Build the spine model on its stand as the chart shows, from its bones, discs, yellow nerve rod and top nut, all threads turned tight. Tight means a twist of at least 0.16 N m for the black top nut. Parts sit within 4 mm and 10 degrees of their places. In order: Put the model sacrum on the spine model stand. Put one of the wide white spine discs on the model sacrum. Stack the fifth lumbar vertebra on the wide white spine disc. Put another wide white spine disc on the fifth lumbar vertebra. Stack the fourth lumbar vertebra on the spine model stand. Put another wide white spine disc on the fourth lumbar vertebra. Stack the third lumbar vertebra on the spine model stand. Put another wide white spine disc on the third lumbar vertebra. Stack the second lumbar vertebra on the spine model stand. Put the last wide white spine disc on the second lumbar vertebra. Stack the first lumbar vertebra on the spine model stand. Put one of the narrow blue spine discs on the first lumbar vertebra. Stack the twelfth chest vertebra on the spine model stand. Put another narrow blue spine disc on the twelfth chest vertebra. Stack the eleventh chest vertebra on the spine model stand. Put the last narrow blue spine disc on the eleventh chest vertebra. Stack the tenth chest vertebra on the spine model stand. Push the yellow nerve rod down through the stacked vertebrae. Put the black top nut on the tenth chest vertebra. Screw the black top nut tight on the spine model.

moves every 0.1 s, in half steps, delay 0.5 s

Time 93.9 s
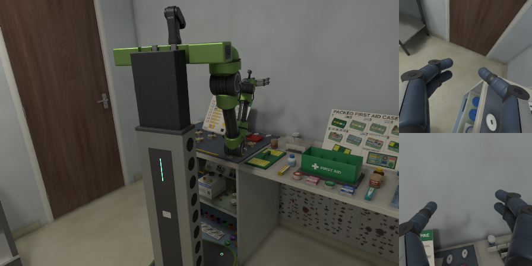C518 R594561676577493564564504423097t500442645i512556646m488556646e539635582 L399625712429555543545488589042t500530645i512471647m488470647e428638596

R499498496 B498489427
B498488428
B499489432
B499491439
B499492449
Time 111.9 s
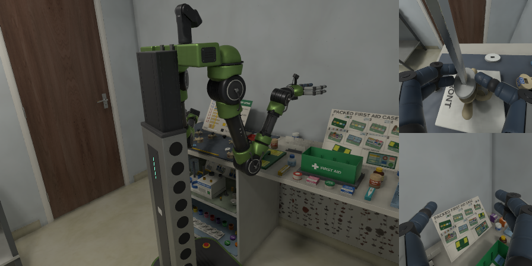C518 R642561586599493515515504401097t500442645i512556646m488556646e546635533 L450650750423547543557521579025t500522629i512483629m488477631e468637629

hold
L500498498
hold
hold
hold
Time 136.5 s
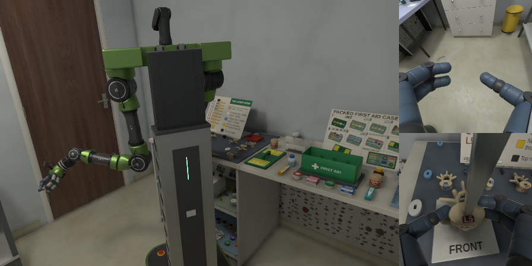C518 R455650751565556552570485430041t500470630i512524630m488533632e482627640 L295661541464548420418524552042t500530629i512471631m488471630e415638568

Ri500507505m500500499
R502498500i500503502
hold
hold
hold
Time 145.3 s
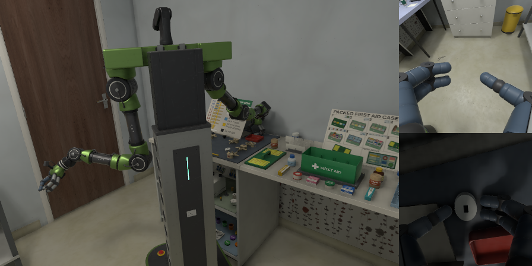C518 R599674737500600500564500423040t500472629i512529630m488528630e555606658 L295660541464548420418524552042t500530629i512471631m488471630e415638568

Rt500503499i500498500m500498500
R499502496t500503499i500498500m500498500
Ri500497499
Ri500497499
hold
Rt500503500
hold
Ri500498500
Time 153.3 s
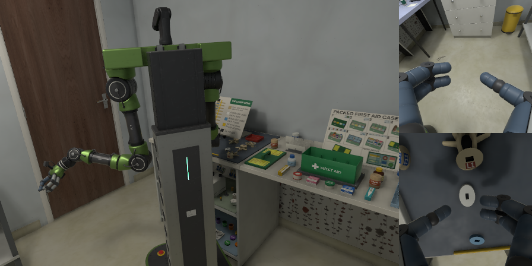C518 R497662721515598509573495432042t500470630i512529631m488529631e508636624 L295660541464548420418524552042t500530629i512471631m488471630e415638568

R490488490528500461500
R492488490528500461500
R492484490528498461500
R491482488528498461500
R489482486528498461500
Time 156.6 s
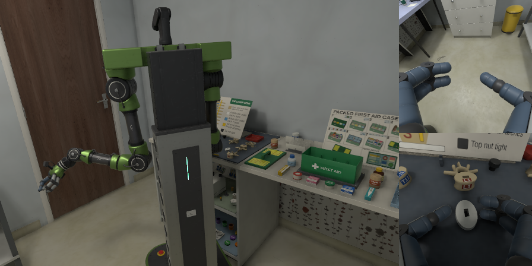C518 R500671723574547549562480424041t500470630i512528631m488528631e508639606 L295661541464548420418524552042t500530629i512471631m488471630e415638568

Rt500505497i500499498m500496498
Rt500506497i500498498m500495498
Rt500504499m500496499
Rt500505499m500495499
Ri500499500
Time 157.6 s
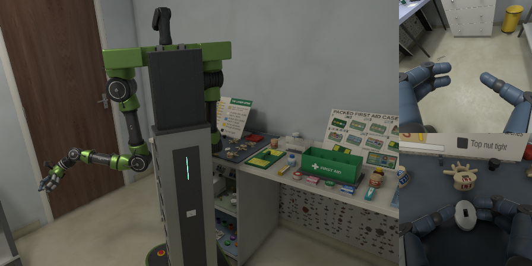C518 R500672723574547548562480424028t500476629i512520629m488522630e508639606 L295660541464548420418524552042t500530629i512471631m488471630e415638568

R500468500
R498444502t500502499
R486422509500492498500
R468406523499478494500
R451400536500468490500
R438402543501460487500
R428404547501456487500
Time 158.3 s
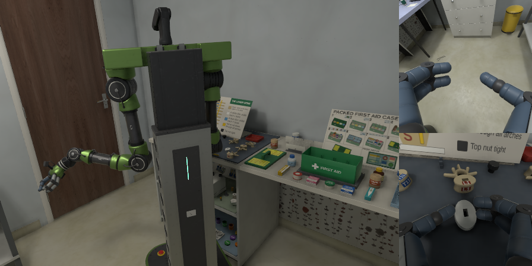C518 R500670723574547548562480424028t500476630i512520630m488522631e508639606 L295660541464548420418524552042t500530629i512471631m488471630e415638568

R426404545502454489500
R428400543500452492500
R428396536497452495500t500503499
R433390529493452495500
R436388518491452498500m500495498
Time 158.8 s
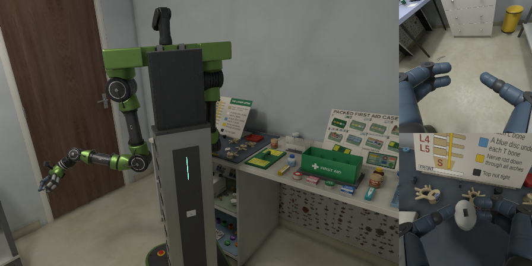C518 R493652729568544559572476435028t500476630i512520630m488522631e506639609 L295660541464548420418524552042t500530629i512471631m488471630e415638568

R442384507491454496500t500504498i500499500
R447380493495454495500m500494498
R451378484501454494500t500505498
R452378480505454493500i500499499
R453384482507454492500
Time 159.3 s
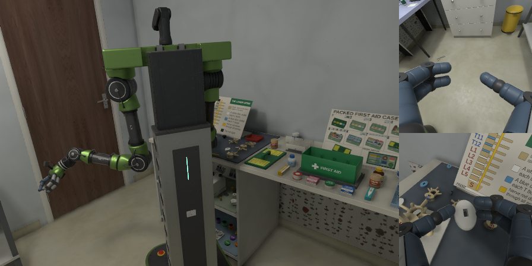C518 R476629739545542579589470466028t500476630i512520630m488522631e502637618 L295660541464548420418524552042t500530629i512471631m488471630e415638568

R453394490507454494500t500505498i500499499m500493497
R453412502505452497500i500499500
R455430518500452500500
R457446530495452503500
R466456540489454507500t500504499
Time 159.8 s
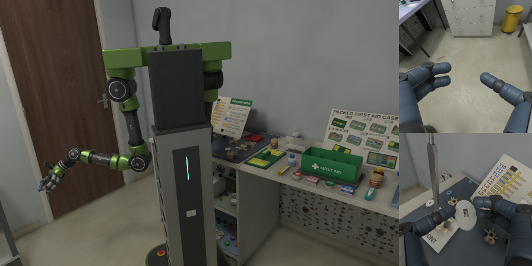C518 R464604738518542589594466497027t500477629i512519629m488522631e497634629 L295660541464548420418524552042t500530629i512471631m488471630e415638568

R475462543488454509500t500502500i500502501m500495499
R485466542486456511500
R495474540487456513500
R504484538487458515500
R510496528489466515500
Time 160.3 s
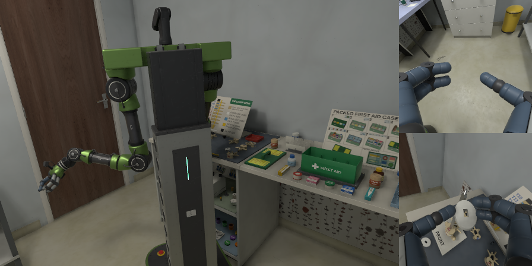C518 R453588740487541590589465528026t500477629i512518629m488522631e494628644 L295661541464548420418524552042t500530629i512471631m488471630e415638568

R510506516
R505510505497490505500
R502506500
hold
hold
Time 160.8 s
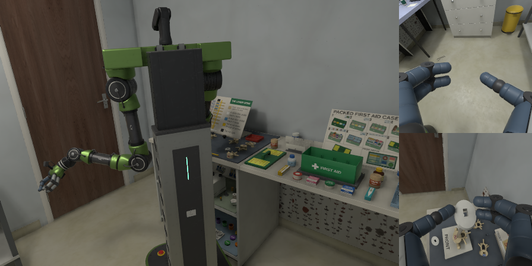C518 R450583749457547577578476558028t500476630i512520630m488522631e497619660 L295660541464548420418524552042t500530629i512471631m488471630e415638568

hold
R502502500500498500500
R504504499500494500500
R504506499502492500500
R504508499
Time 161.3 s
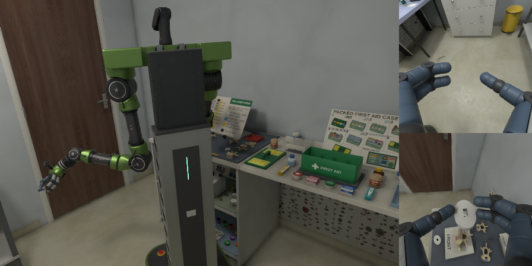C518 R450584750451547573575480563028t500476630i512520630m488522631e500617662 L295660541464548420418524552042t500530629i512471631m488471630e415638568

R503510497
R502510498
R502510498
R502512498
R502514498
R502514498
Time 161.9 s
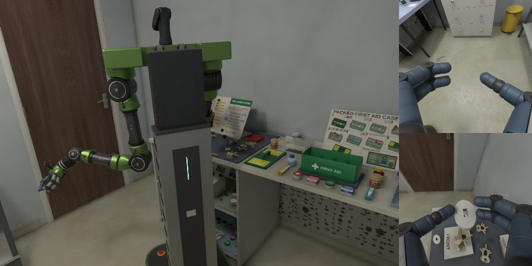C518 R451585751449546572573479565028t500476630i512520630m488522631e501618662 L295660541464548420418524552042t500530629i512471631m488471630e415638568

R502514498
R502512498
R502512498
R502510498
R502508498
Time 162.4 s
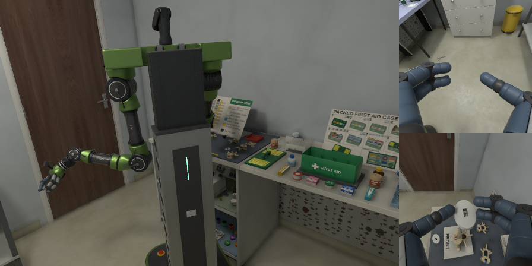C518 R451588751448546572572479566028t500476630i512520630m488522631e501619661 L295660541464548420418524552042t500530629i512471631m488471630e415638568

hold
hold
hold
hold
R502512500
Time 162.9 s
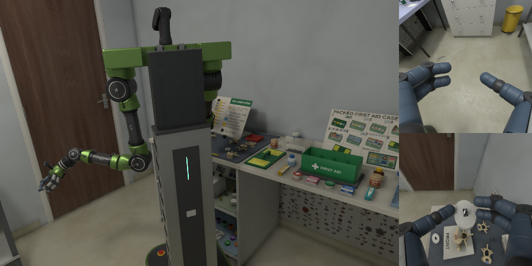C518 R451591750448546572572479566028t500476630i512520630m488522631e501620659 L295660541464548420418524552042t500530629i512471631m488471630e415638568

R502528500
R502548498
R502562498
R502574498
R502580498
R502582498
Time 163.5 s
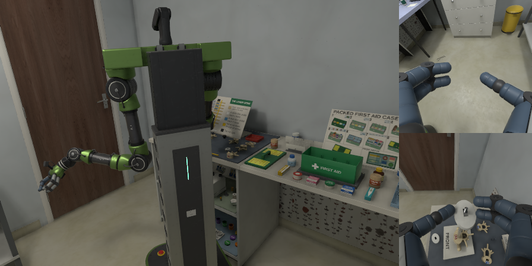C518 R451592750448546572572479566028t500476630i512520630m488522631e502620659 L295660541464548420418524552042t500530629i512471631m488471630e415638568

R502582498
R502582500
R502582498
R502582498
R502582498
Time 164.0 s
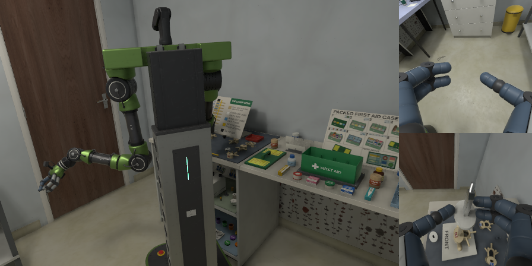C518 R451603750448546572572479566028t500476630i512520630m488522631e502625652 L295660541464548420418524552042t500530629i512471631m488471630e415638568

R502582500
R502582498
R502576498
R502568498
R502554498
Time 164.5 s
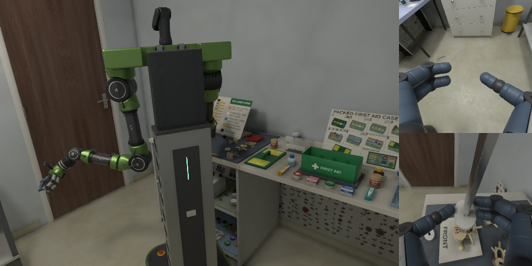C518 R451623750448546572572479566028t500476630i512520630m488522631e504629644 L295660541464548420418524552042t500530629i512471631m488471630e415638568

R502542498
R502528498
R502520498
hold
hold
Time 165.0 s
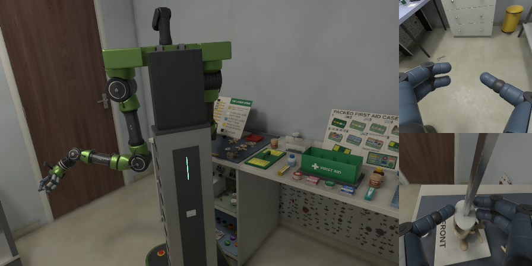C518 R451638750448546572572479566028t500476630i512520630m488522631e504632639 L295660541464548420418524552042t500530629i512471631m488471630e415638568

hold
hold
Rt500501499m500498499
Rt500499500m500499500
Rt500498500i500502500m500501500
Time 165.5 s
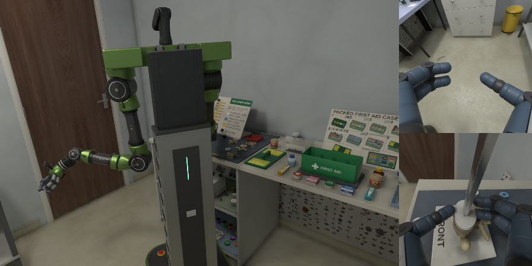C518 R451646750448546572572479566028t500476630i512520630m488522631e504632638 L295660541464548420418524552042t500530629i512471631m488471630e415638568

Rt500497500i500503500m500503500
Rt500496500i500505500m500504500
Rt500495500i500507501m500506500
Rt500497500i500506501
Rt500499499i500505500
Ri500503500m500501499
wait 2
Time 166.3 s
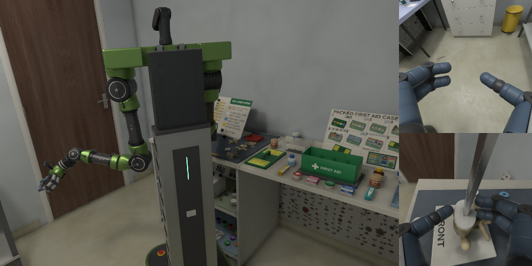C518 R451646750448546572572479566034t500472630i512522630m488525631e504632638 L295660541464548420418524552042t500530629i512471631m488471630e415638568

hold
R503496497
R506490490
R518476480502498498500
R535458464503498495500
R554444459510498490500
R574444465520496479500
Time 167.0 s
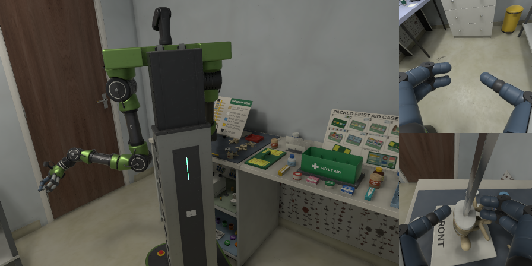C518 R451646750448546572572479566042t500470629i512529630m488529630e504632638 L295660541464548420418524552042t500530629i512471631m488471630e415638568

R585450477526496472500
R589458484529494465500
R588466491531494462500
R587468493530494461500
R587470493528494461500
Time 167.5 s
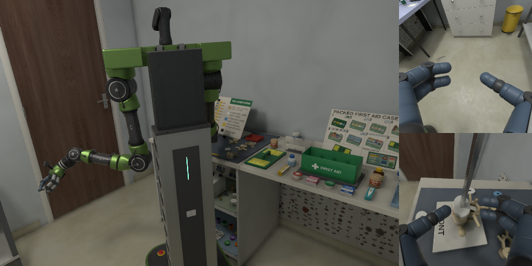C518 R457639745449546573571474566042t500470629i512529630m488529630e506633634 L295660541464548420418524552042t500530629i512471631m488471630e415638568

R588472491526494459500
R588472489525494457500
R587470487525494457500
R587468487523494456500
R587466485521494456500
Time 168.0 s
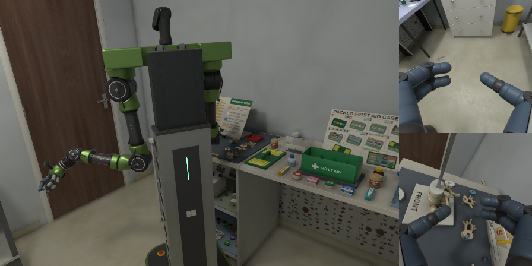C518 R474632743456542579559447561042t500470629i512529630m488529630e509635631 L295660541464548420418524552042t500530629i512471631m488471630e415638568

R584462483521494456500
R584458483523496456500
R580454484523496456500
R578452483523494456500
R576448483523494456500
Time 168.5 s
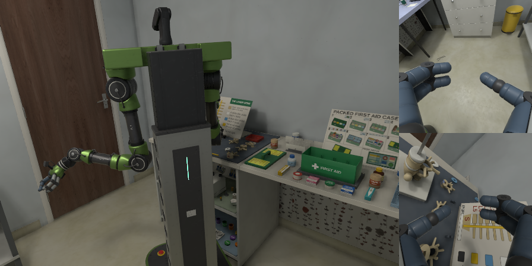C518 R494625740465539585533420550042t500470629i512529630m488529630e512635629 L295660541464548420418524552042t500530629i512471631m488471630e415638568

R574446483523494458500
R574446483523496458500
R574446483521496456500
R574446483521496454500
R576446481521496454500
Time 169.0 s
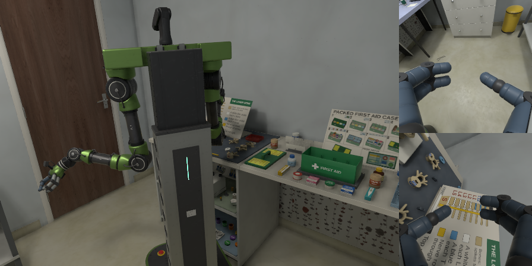C518 R511616737473534590504407537042t500470629i512529630m488529630e514635628 L295660541464548420418524552042t500530629i512471631m488471630e415638568

R575448479519496455500
R575450479519496455500
R575448479519496455500
R575448477516498453500
R569450478517498455500
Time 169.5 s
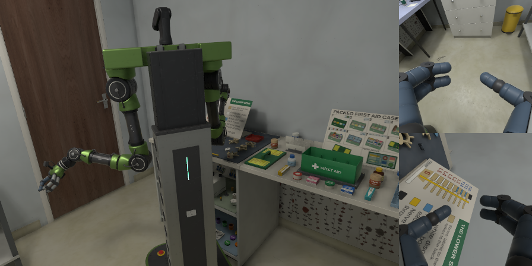C518 R527605734479528594472406521042t500470629i512529630m488529630e516635629 L295660541464548420418524552042t500530629i512471631m488471630e415638568

R562456482514498462500
R546466486512498471500
hold
R511490495
hold
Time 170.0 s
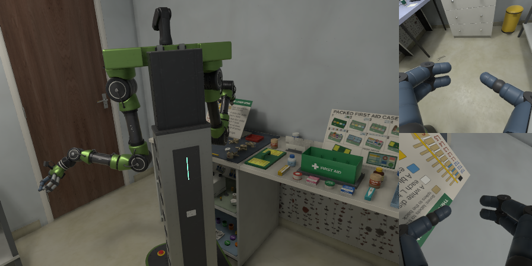C518 R542594730484522596442419509042t500470629i512529630m488529630e520635629 L295660541464548420418524552042t500530629i512471631m488471630e415638568

hold
hold
B502501500
B509505500
B518510500
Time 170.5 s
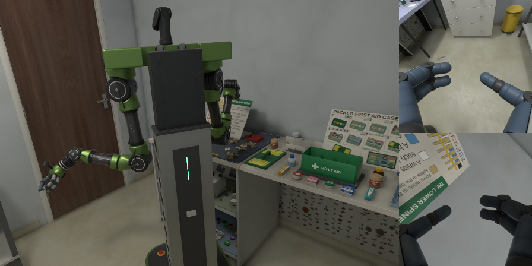C518 R550589728486519597430429503042t500470629i512529630m488529630e522635628 L295660541464548420418524552042t500530629i512471631m488471630e415638568

B527515500
B535520500
R493500504 B543524500
B549527500
B553530500
B556531500
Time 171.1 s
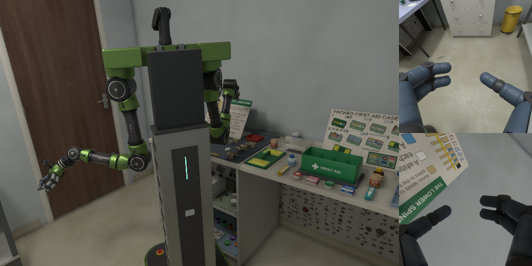C518 R548588730486518597430428503042t500470629i512529630m488529630e519634631 L292660543464548420418524552042t500530629i512471631m488471630e411638571

B557532500
B557532500
B556531500
B553529500
B547527500
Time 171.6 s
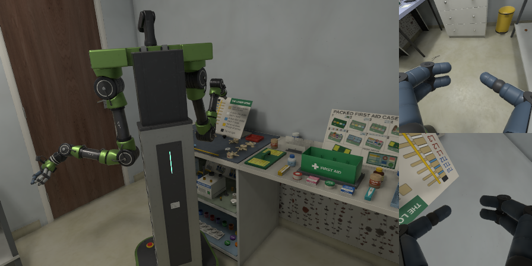C518 R526589750486518597430429503042t500470629i512529630m488529630e498635650 L271660563464548420418524552042t500530629i512471631m488471630e391638589

B541523500
B534519500
B526515500
B517510500
B508504501
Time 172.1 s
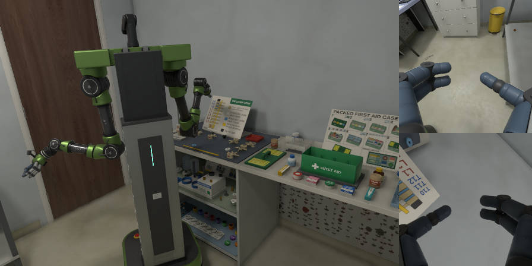C518 R500589774486519597430429503042t500470629i512529630m488529630e472635674 L245661587464548420418524552042t500530629i512471631m488471630e365638613

hold
hold
hold
hold
hold
